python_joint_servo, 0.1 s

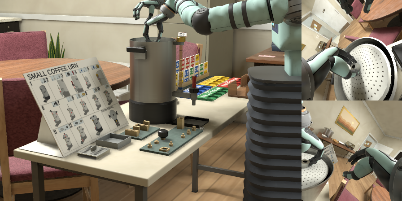R joints 53 49 -19 85 103 -62 9, 617 -188 401, 23 50 -84, 73 48 49, 32, tips 13 17 105, 20 61 105, 6 61 105. L joints 81 7 -50 72 70 -122 110, 555 -77 325, 3 4 -100, -99 -11 -3, 17, tips 12 -22 104, 20 -52 105, 5 -51 106. Torso joints 308. Base. Camera 311 1824 548, 13 -96 -24, -99 -13 0
right.servo_j([0.921, 0.849, -0.331, 1.477, 1.798, -1.089, 0.158])
right.gripper.move(0.032)
right.move_thumb(0.013, 0.017, 0.105)
right.move_index(0.020, 0.061, 0.105)
right.move_middle(0.006, 0.061, 0.105)
left.servo_j([1.412, 0.127, -0.875, 1.255, 1.220, -2.122, 1.929])
left.gripper.move(0.017)
left.move_thumb(0.012, -0.022, 0.104)
left.move_index(0.020, -0.052, 0.105)
left.move_middle(0.005, -0.051, 0.106)
torso.move(0.308)
base.move(0.000, 0.000, 0.000)

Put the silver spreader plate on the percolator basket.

right.servo_j([0.921, 0.849, -0.331, 1.478, 1.798, -1.088, 0.158])
left.servo_j([1.391, 0.125, -0.891, 1.254, 1.192, -2.093, 1.921])
left.gripper.move(0.002)
left.move_thumb(0.013, -0.034, 0.100)
left.move_index(0.019, -0.045, 0.102)
left.move_middle(0.005, -0.046, 0.103)
